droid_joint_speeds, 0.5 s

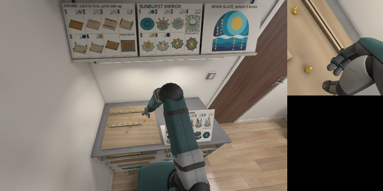R joints -13 47 105 2 -7, 586 135 914, -17 -12 -98, 93 32 -20, 20, tips 15 29 124, 24 64 125, 6 64 125. Torso joints 748. Base. Camera 24 174 1706, 74 1 -68, 1 -100 0

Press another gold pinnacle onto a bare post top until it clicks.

[-0.08, 0.06, -0.05, 0.02, 0.00, 0.79, 0.000, 0.000, 0.000, 0.000, 0.000, 0.000, 0.000, 0.000, 0.000, 0.000, 0.000, 0.000, 0.000]
